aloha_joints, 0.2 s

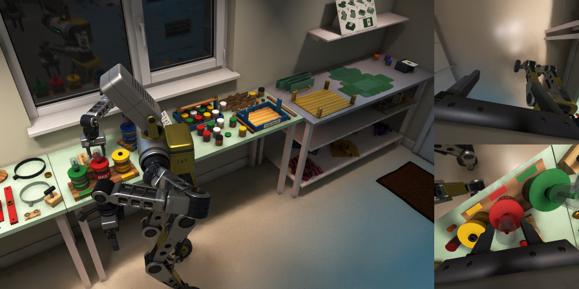R joints 80 66 -79 132 -91 95 154, 326 -233 180, 0 0 -100, 100 2 0, 56. L joints 52 121 -29 126 -59 99 -162, 221 413 335, 0 0 -100, 0 -100 0, 110. Torso joints 412. Base. Camera 72 1205 1307, -20 -76 -62, -97 24 1
[0.906, 2.111, -0.513, 2.202, -1.033, 1.728, -2.831, 1.00, 1.402, 1.149, -1.371, 2.299, -1.593, 1.654, 2.691, 0.51, 0.412, 0.000, 0.000, 0.000]

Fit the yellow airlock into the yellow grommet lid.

[0.907, 2.111, -0.516, 2.203, -1.034, 1.727, -2.832, 1.00, 1.406, 1.148, -1.369, 2.300, -1.588, 1.659, 2.693, 0.51, 0.412, 0.000, 0.000, 0.000]
